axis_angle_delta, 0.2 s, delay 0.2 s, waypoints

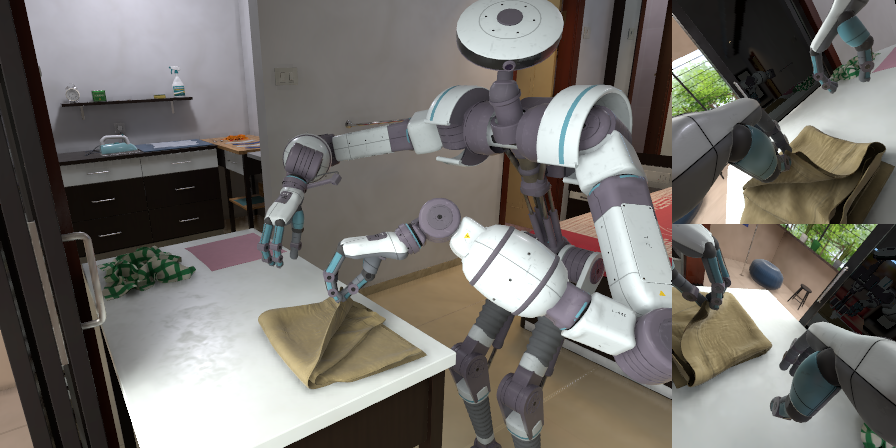R 687 -182 972, 7 4 -100, 90 43 8, 48, tips 21 23 153, 30 92 154, 6 92 155. L 670 48 957, 37 -20 -91, -81 42 -42, 0, tips 22 -53 151, 30 -73 155, 6 -66 152. Base. Camera 1151 805 1394, -50 -81 -30, -84 54 -3

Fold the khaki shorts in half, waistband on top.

right position: 0.0 0.0 0.0; gripper: 4.9; thumb: 0.0 0.0 0.0; index: 0.0 0.0 0.0; middle: 0.0 0.0 0.0
left position: -3.2 1.8 -1.5; rotation: -0.49 -0.84 -0.25 3.9; thumb: 0.1 -0.9 -0.3; index: -0.1 1.2 -0.4; middle: 0.0 0.0 0.0
base: 0.0 0.0 0.0
